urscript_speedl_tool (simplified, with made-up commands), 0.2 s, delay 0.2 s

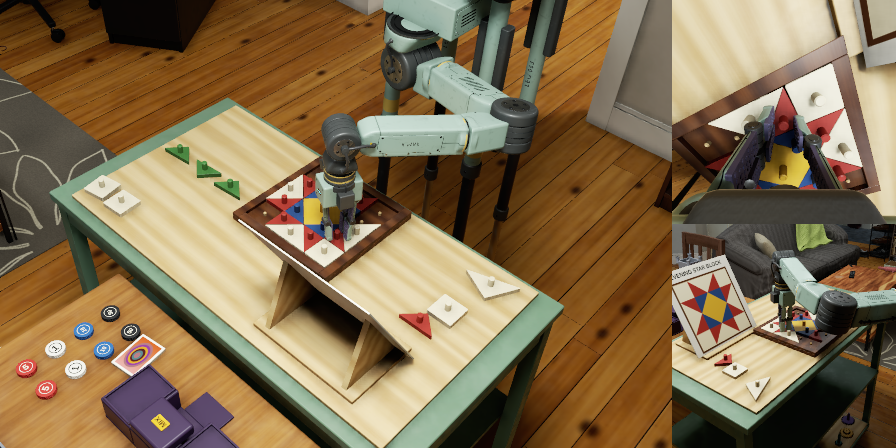R 37 1159 1197, 0 100 0, -94 0 -35, 24. Base. Camera 2038, 2 69 72, 100 -3 0

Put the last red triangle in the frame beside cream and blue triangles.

speedl(in_tool([0.178, -0.056, -0.078, 0.00, 0.00, -0.04]), a=5)
rq_move(204)
set_base([0.000, 0.000, 0.00])
